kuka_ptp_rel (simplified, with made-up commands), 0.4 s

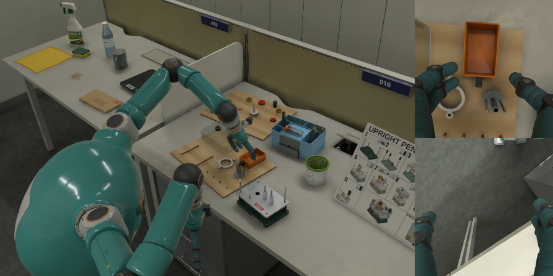R joints 134 101 -65 132 125 -102 -23, 343 -265 225, 0 0 -100, 0 100 0, 126, tips 0 -75 146, 12 74 147, -12 74 147. L joints 133 84 -101 116 -98 76 6, 545 290 79, 28 18 -94, 57 -82 1, 69, tips 0 44 146, 12 -42 147, -12 -42 146. Torso joints 319. Base. Camera 389 -1113 1196, 1 81 -59, 100 -6 -7

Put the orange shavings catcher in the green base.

R: PTP_REL {A1 0.03, A2 -0.03, A3 0.01, A4 0.02, A5 0.02, A6 -0.01, A7 0.06}
L: PTP_REL {A1 -0.93, A2 0.66, A3 -0.38, A4 0.92, A5 -1.90, A6 -1.27, A7 -0.85}
L: GRIP(69.3)
